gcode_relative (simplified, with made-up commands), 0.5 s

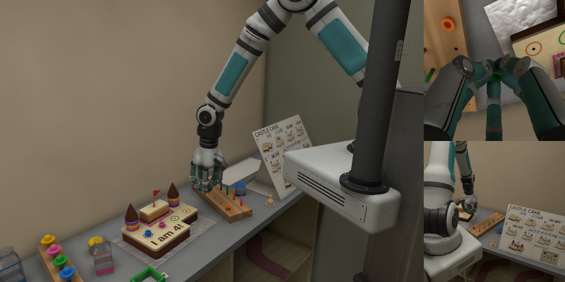R 414 330 976, 6 5 -100, 74 66 8, 14, tips 0 -9 146, 11 -3 147, 10 13 146, -11 14 147, -12 -4 146. Camera -439 674 1441, 87 -37 -31, -40 -92 -1

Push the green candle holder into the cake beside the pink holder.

G91 G1 X-23.7 Y100.8 Z-18.5 A0.1 B0.0 C-8.2 S0.1
M100 (index) -0.9 -0.9 -0.5
M100 (little) -0.1 1.3 0.7
